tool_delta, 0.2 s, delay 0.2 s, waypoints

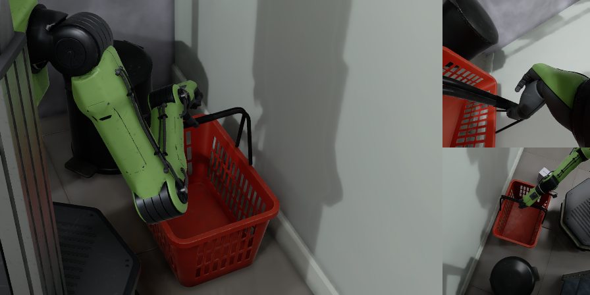R -26 1172 1465, 42 87 25, -8 -23 97, 28, tips 14 17 125, 15 75 126, 7 44 74, -10 40 65. Camera 1603, 2 66 75, 100 -4 0

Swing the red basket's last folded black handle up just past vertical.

R484496478499500500510t501493500i500508500m500500500r500500500
